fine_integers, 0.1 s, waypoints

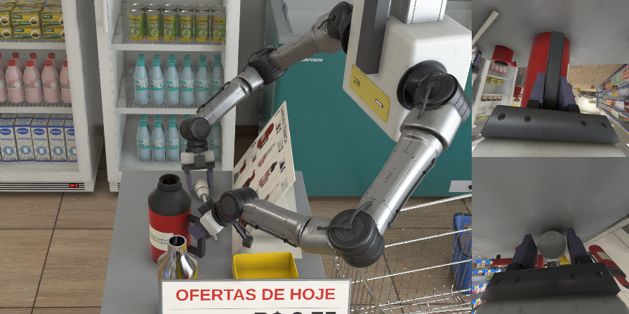R 454 -288 25, 5 50 -86, -100 9 0, 54. L 552 37 128, 44 -50 -75, 75 66 0, 22. Base. Camera 958 1407 1281, -29 -79 -54, -95 32 4
45358,-28814,2472,-18282,19946,4926,5354,55233,3738,12781,10048,22329,-3847,2184,0,0,0

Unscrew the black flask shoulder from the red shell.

45409,-28798,2604,-18293,19942,4918,5354,55283,3779,12850,10120,22259,-3832,3,-61,20,-3
